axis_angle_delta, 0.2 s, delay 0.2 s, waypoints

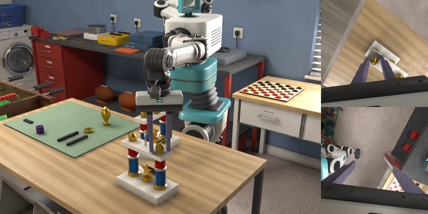R 138 -507 1093, 0 0 -100, 0 -100 0, 128. L -123 791 1028, 0 0 -100, 90 44 0, 37. Base. Camera -508 1646 1506, 38 -85 -35, -92 -40 -1

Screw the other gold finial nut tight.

right position: 0.0 0.0 0.0
left position: 0.0 0.0 0.0; rotation: 0.00 0.00 1.00 47.5
base: 0.0 0.0 0.0
